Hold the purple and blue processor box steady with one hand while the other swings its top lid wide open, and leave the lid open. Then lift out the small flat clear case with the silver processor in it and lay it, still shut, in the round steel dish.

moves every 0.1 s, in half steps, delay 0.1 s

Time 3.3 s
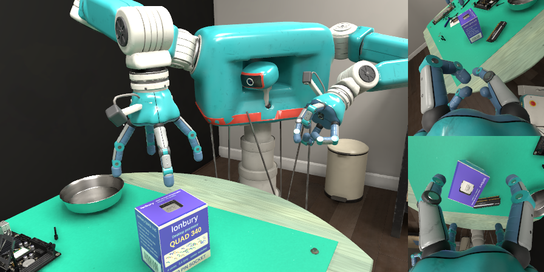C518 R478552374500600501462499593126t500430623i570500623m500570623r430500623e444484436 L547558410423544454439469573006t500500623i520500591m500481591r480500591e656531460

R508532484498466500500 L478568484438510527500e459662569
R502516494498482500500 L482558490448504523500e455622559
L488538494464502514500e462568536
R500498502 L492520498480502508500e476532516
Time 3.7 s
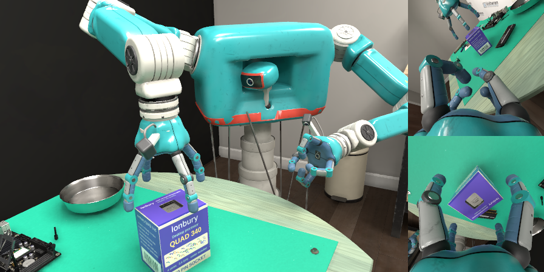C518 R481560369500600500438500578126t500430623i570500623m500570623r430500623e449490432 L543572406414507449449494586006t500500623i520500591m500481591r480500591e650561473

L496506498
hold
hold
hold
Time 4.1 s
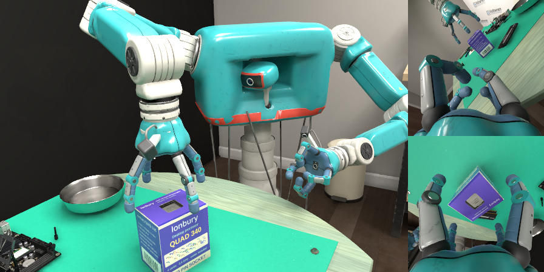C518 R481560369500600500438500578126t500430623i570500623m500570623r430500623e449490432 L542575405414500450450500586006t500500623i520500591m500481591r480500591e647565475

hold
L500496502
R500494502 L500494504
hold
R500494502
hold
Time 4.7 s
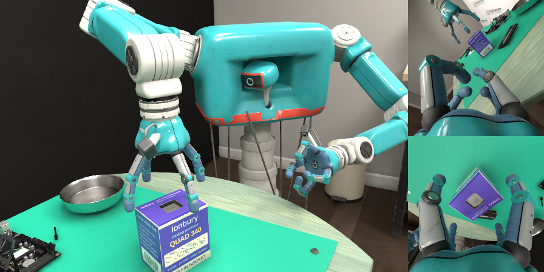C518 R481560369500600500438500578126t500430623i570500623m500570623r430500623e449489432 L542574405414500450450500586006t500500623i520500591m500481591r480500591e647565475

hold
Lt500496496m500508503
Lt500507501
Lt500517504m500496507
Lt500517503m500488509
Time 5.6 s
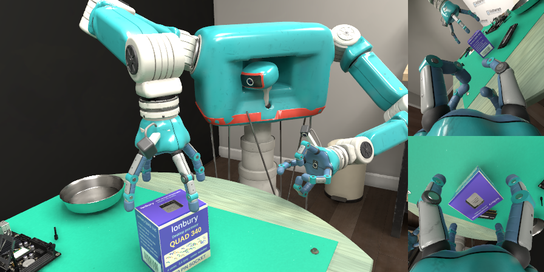C518 R481559369500600500438500578126t500430623i570500623m500570623r430500623e449489432 L542574405414500450450500586041t500527626i520500591m500473604r480500591e647565475

Lt500523498m500495505
Lt500520497m500495505
Lt500513497m500495505
Lm500495505
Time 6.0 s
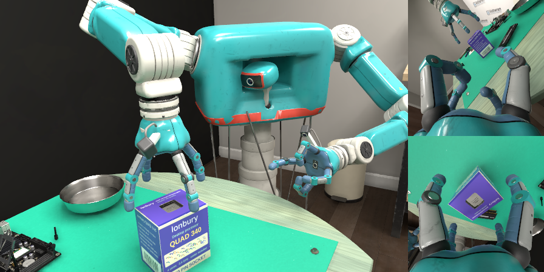C518 R481559369500600500438500578126t500430623i570500623m500570623r430500623e449489432 L542574405414500450450500586074t500555624i520500591m500467611r480500591e647565475

R500498502t500505500i496500500m500496500r504500500 Lm500495504
R502506506i495500500m500495500r505500500 Lt500502499m500494504
R502518508t500505500i495500500m500495500r505500500 Lm500494504
R502536508t500503500i495500500m500495500r505500500 Lt500501500m500494503
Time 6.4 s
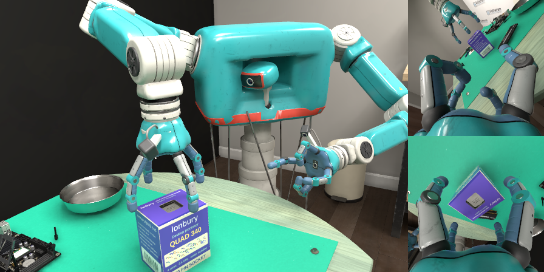C518 R481561370500600500437500578118t500434623i565500623m500565623r435500623e449490432 L542574405414500450450500586086t500559623i520500591m500460617r480500591e647565475

R502550506500502500500t500502500i495500500m500495500r505500500 Lm500493503
R502550504t500502500i495500500m500495500r505500500 Lm500493503
R500538504t500503500i495500500m500495500r505500500 Lm500493502
R500520502t500503500i495500500m500495500r505500500 Lm500493502
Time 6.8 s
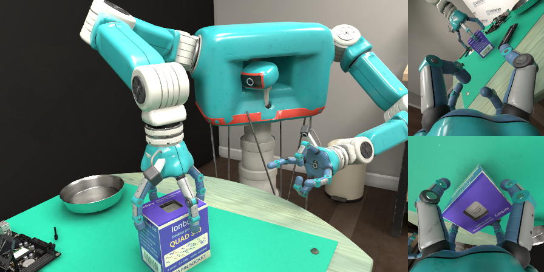C518 R482571370500600500438500579109t500438623i560500623m500560623r440500623e449494431 L542574405414500450450500586095t500560623i520500591m500451621r480500591e647565475

R500508502t500503500i495500500m500495500r505500500 Lm500493502
Rt500503500i495500500m500495500r505500500 Lm500493501
Rt500504500i500500501m500495500r505500500 Lm500495501
Rt500504500i501500500m500495500r505500500
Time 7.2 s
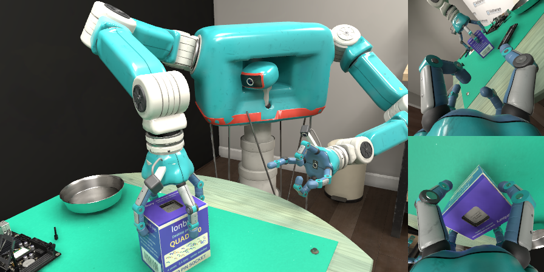C518 R482573370500600500438500579099t500442623i556500623m500554623r446500623e449496431 L542574405414500450450500586103t500560623i520500591m500443623r480500591e647565475

Rt500504500m500495500r499500500
Rt500504500m500495500r499500500
Rt500504500m500495500
Rt500503500m500495500
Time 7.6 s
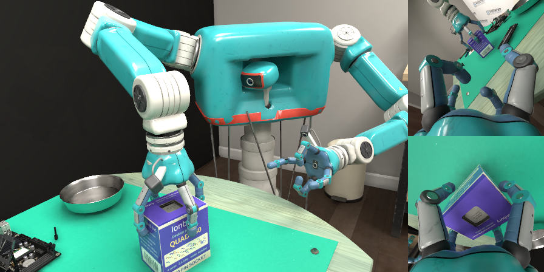C518 R482574371500600500438500579088t500447623i557500623m500548623r446500623e449496431 L542574405414500450450500586105t500560623i520500591m500441623r480500591e647565475

Rt500503500m500495500
Rt500503500m500495500
Rm500495500
Rt500502500m500500499
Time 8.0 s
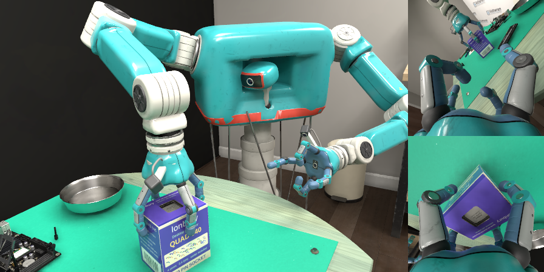C518 R482573371500600500438500579079t500451623i557500623m500543623r446500623e449496431 L542574405414500450450500586105t500560623i520500591m500441623r480500591e647565475

Rt500502500m500501500
hold
Rt500499500i497500500m500497500r503500500
Rt500504500i489500501m500489499r511500501
Rt500510499i479500500m500480496r520500499
Rt500515498i473500498m500475494r527500497
Ri473500498
Rm500476494
hold
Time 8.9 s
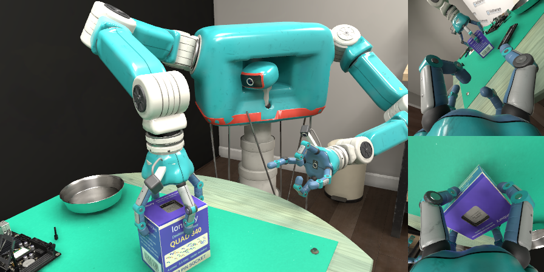C518 R482573371500600500438500579073t500455623i554500623m500541623r449500623e449496431 L542574405414500450450500586105t500560623i520500591m500441623r480500591e647565475

hold
R500492502
R502482502
R504464504
R510450508
R530448520500504500500
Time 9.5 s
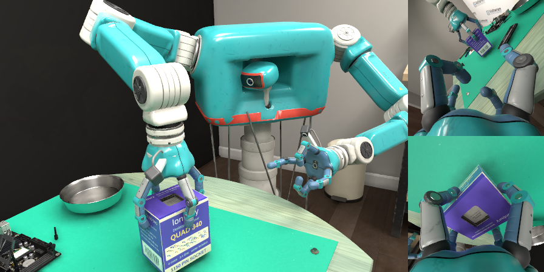C518 R482569371500600500438500579072t500455623i554500623m500541623r449500623e449494431 L542574405414500450450500586105t500560623i520500591m500441623r480500591e647565475

R552454531500506500500
R573466543500508500500
R583480551500508500500e526468500
R589490553500508500500
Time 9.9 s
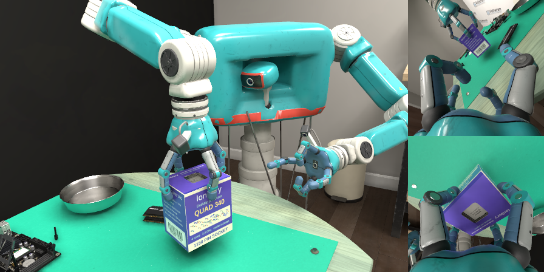C518 R495561378500600500442500582072t500454623i554500623m500540623r448500623e450488432 L542574405414500450450500586105t500560623i520500591m500441623r480500591e647565475

R587498553500510500500
R583508551500510498500
R573518545500508498500
R552528531
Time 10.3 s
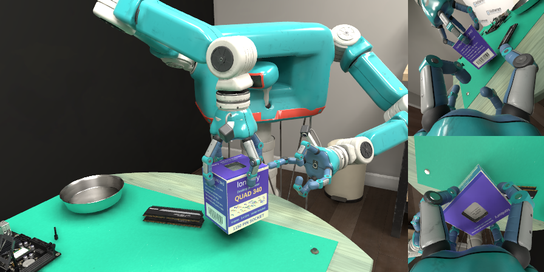C518 R513563389500600500448500585072t500454623i554500623m500540623r448500623e458483431 L542574405414500450450500586105t500560623i520500591m500441623r480500591e647565475

R530538520500502500500
R510536510
R502528504
R500516502
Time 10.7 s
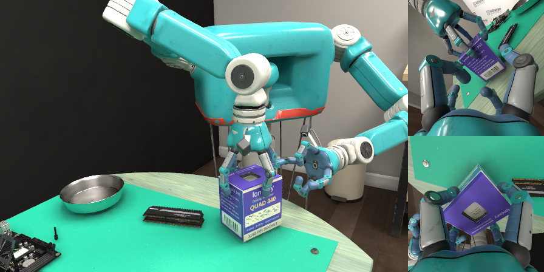C518 R519571393500600500449500586072t500454623i554500623m500540623r448500623e463486428 L542574405414500450450500586105t500560623i520500591m500441623r480500591e647565475

R500508502
hold
R500508502502500500500
hold
Rt500514498i474499498m500478495r525499497
Rt500511499i481499500m500483497r519499499
Rt500504499i493500500m500494499r507500500
R498506502t500499500i501500500m500501500r499500500
R498498502t500498500i502500500m500502500r498500500
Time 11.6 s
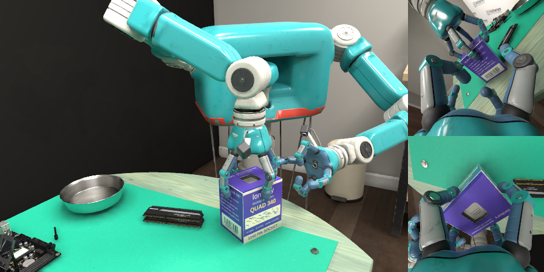C518 R519572393500600500449500586074t500454623i555500623m500541623r448500623e463487428 L542574406414500450450500586105t500560623i520500591m500441623r480500591e647565475

R498488502t500497500i503500500m500503500r497500500
R500464498t500496500i503500500m500504500r497500500
R504444492504500504500t500487500i511500500m500518500r488500500
R512444472514500510500t500487500m500519500
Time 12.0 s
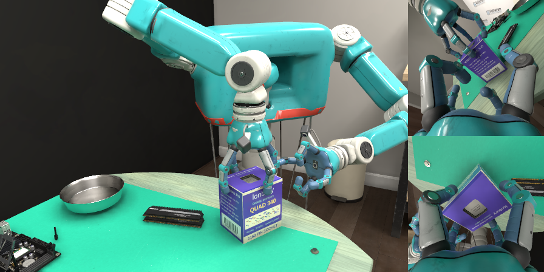C518 R519567392500600500449500586082t500449623i559500623m500545623r444500623e463486428 L542574405414500450450500586105t500560623i520500591m500441623r480500591e647565475

R519454452526500516500i505500500r494500500
R521470448528500516500i498500500r501500500
R519482460524500514500i496500500r502500500
R510490478514502508500m500501500
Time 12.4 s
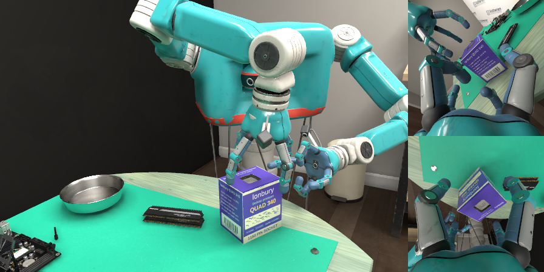C518 R523559383489598518450479584111t500438623i565500623m500562623r436500623e477489425 L542574405414500450450500586105t500560623i520500591m500441623r480500591e647565475

hold
hold
hold
hold
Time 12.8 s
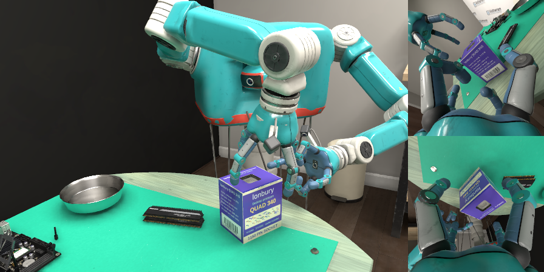C518 R523559382487597523452474584112t500437623i563500623m500563623r437500623e484494424 L542574406414500450450500586105t500560623i520500591m500441623r480500591e647565475

Rt500510504i494500503m500495503r505500502
Rt500533507i482500506m500483507r518500506
Rt500555503i468500508m500469508r533500508
Rt500567489i463500505m500462505r540500505
Rt500557479r527500502
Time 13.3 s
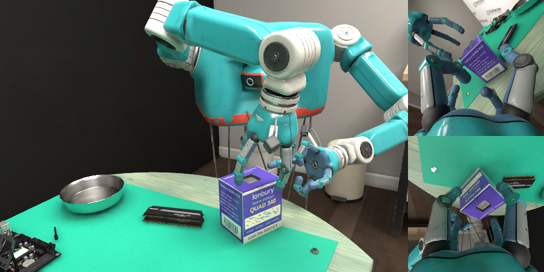C518 R523559382487597522452474584068t500468630i549500629m500550629r451500629e484493424 L542574405414500450450500586105t500560623i520500591m500441623r480500591e647565475

Rt500531483i484500500m500483500r514500500
Rt500511492i495500500m500494500r503500500
Rt500499500i497500498m500495498r503500498
Rt500495503i493500489m500490489r507500489
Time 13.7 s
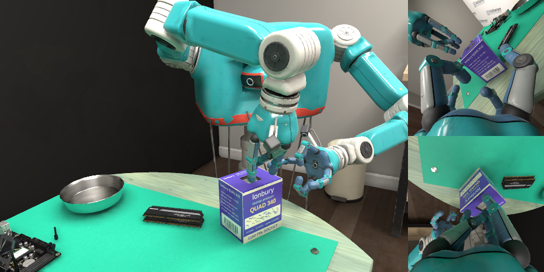C518 R523559382487597522452474584000t500519614i523500632m500525632r476500631e484493424 L542574405414500450450500586105t500560623i520500591m500441623r480500591e647565475

Rt500490506i494500473m500489473r508500474
Rt500487507i500500465m500498466r500500466
Rt500484508i503500472m500497467
Rt500489505i505500487m500497480
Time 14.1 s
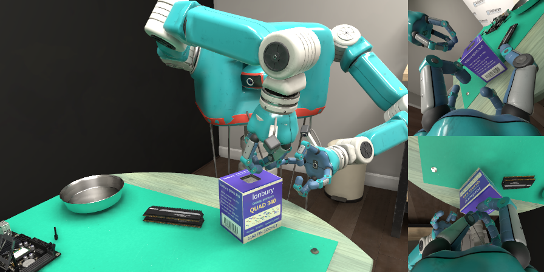C518 R523559382487597522452474584000t500512618i513500607m500522615r488500607e484493424 L542574405414500450450500586105t500560623i520500591m500441623r480500591e647565475

Ri504500494m500502492r496500496
Rt500498501i504500498m500502497r497500497
Ri502500498m500501497r499500497
R504506498500498500500 L488498498
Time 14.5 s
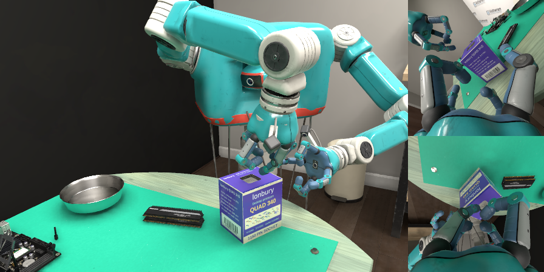C518 R523559382487597522452474584004t500501623i518500592m500519592r481500594e484493424 L542574405414500450450500586105t500560623i520500591m500441623r480500591e647565475

R508516494 L472500494498498500500
R508530492500498500500 L456502487
R506538492 L448504483500498500500
R502534496 L448502479
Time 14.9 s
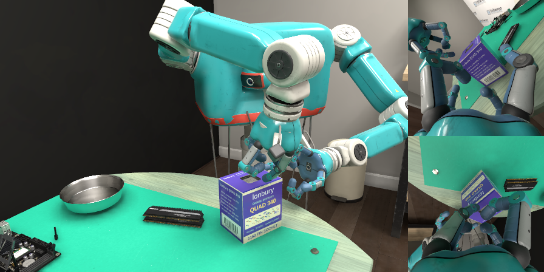C518 R525563380487597522451474583005t500500623i519500591m500519591r481500592e487497424 L537575404414500449449500586105t500560623i520500591m500441623r480500591e641567473

R500522500 L456502479t500501500
R500508502 L468500482e466488480
L480500490e480490484
R500498502 L490498496e490496492
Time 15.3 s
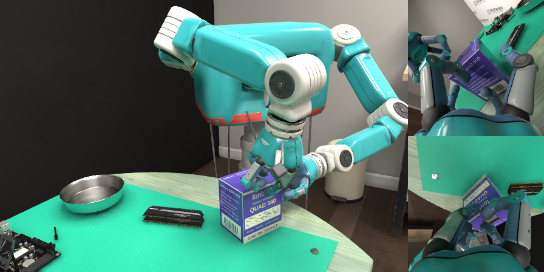C518 R525568380487597522450474583005t500500623i519500591m500519591r481500591e488501423 L527576399414500449449500586106t500560623i520500591m500441623r480500591e631566469

Le496500498
hold
hold
Lt500491500m500506500
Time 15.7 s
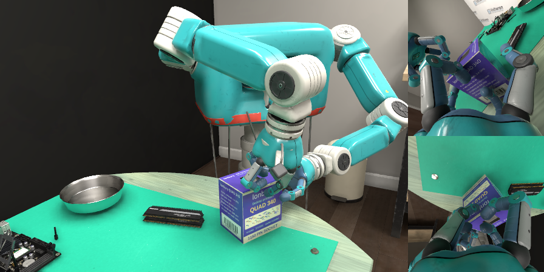C518 R525569380487597522450474583005t500500623i519500591m500519591r481500591e488501423 L526576398414500449449500586106t500560623i520500591m500441623r480500591e630565468

Lt500476500m500513501
L500498502t500480501m500513501
Lt500484501m500512501
Lt500486501m500511500
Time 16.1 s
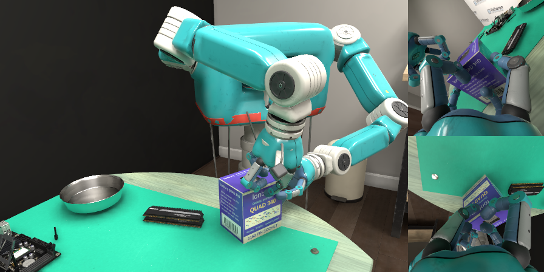C518 R525569380487597522450474583005t500500623i519500591m500519591r481500591e488501423 L526576398414500449449500586075t500540624i520500591m500451624r480500591e630565468

Lt500486500m500512500
Lt500484499
Lt500484498m500514499
Lt500486498
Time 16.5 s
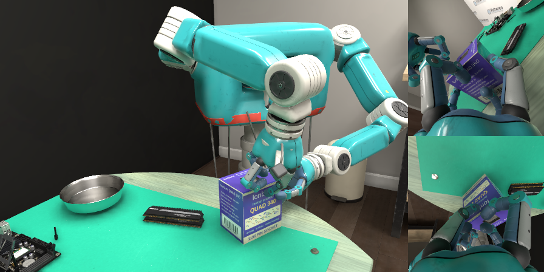C518 R525569380487597522450474583005t500500623i519500591m500519591r481500591e488501423 L526576399414500449449500586072t500536626i520500591m500450625r480500591e630565468

Lm500517499
hold
hold
R498496504500498500500
R496496508
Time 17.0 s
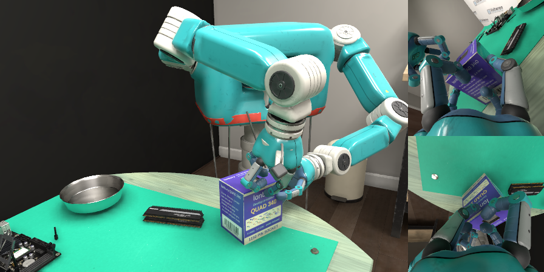C518 R525569380487597522450474583005t500500623i519500591m500519591r481500591e488501423 L526576398414500449449500586072t500535626i520500591m500449625r480500591e630565468

R494498510
R492498510
R492496510
R492496512500498500500
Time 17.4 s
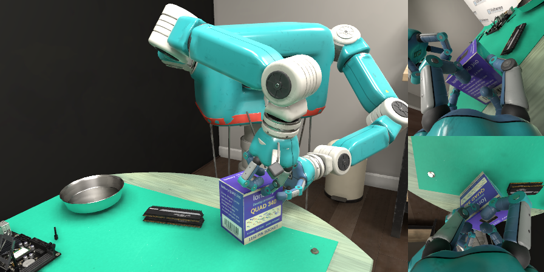C518 R524569381487597522450474583006t500499624i519500591m500519591r481500591e486499423 L526576398414500449449500586072t500535626i520500591m500449625r480500591e630565468

R502498500500500500500t500501499
hold
Rt500503498
Rt500501499
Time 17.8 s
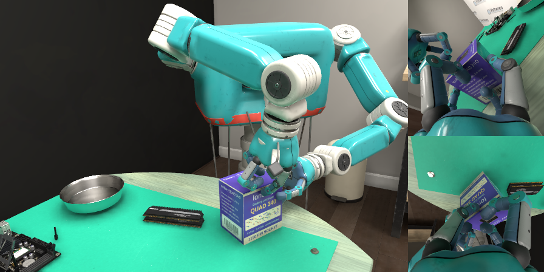C518 R524569381487597522450474583006t500499623i519500591m500519591r481500591e486499423 L526576398414500449449500586072t500535627i520500591m500450625r480500591e630565468

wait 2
R498494502
R498492504
R498486506t500502499
R498482504
R498480504
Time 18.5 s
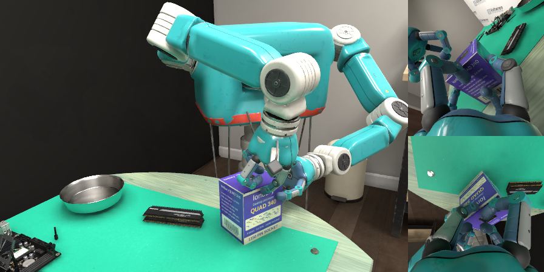C518 R524568382487597522450474583007t500498624i519500591m500519591r481500591e485498423 L526576398414500449449500586072t500535627i520500591m500450625r480500591e630565468

R496478506t500504498
R496476508
R494472510
R492470514
